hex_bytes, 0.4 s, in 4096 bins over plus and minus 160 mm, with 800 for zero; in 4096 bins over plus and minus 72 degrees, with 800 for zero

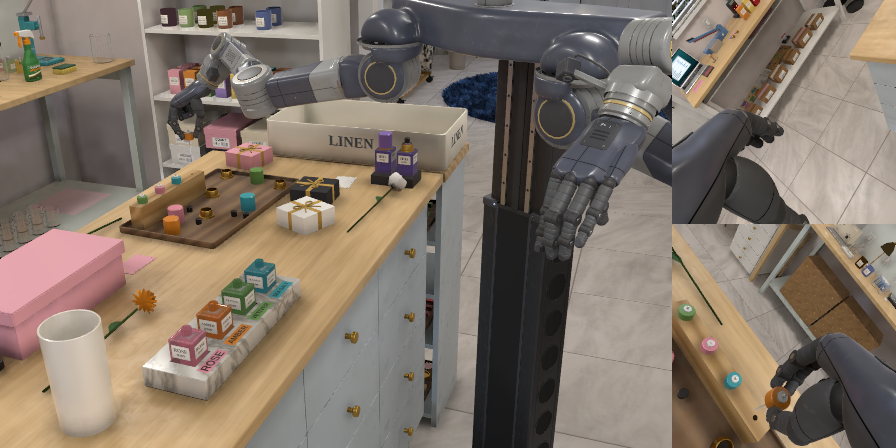R -394 552 1847, -3 100 0, -100 -3 -2, 17, tips 14 29 124, 24 61 126, 6 62 125, -10 40 58, -21 40 53. L 277 386 833, 0 100 0, 77 0 64, 96, tips 15 12 123, 21 -106 124, 4 -106 125, -13 -107 122, -28 -104 102. Base. Camera 737, -1 40 91, 100 3 0

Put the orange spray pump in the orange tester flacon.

DA46F378780880768EFB77FF8267F48057E77F88017E78008008008007FC80C7F57F67FA805800800800000800800800800800800800800800800800800800800800800800800
